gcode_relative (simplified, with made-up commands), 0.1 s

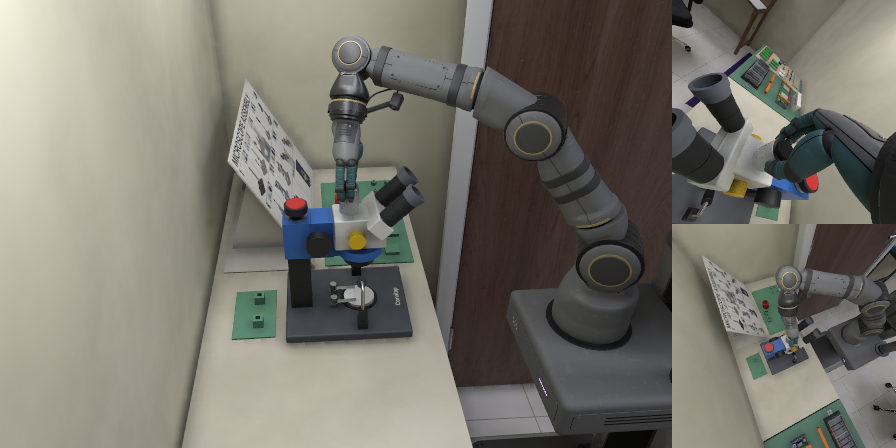R 497 -81 1084, 0 0 -100, 27 96 0, 27, tips 13 20 104, 20 59 105, 6 59 105. Base. Camera 559 764 1597, -4 -82 -57, -100 6 -2

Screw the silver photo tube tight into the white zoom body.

G91 G1 X-0.3 Y0.1 Z-0.4 A0.0 B0.0 C-10.5 S11.8
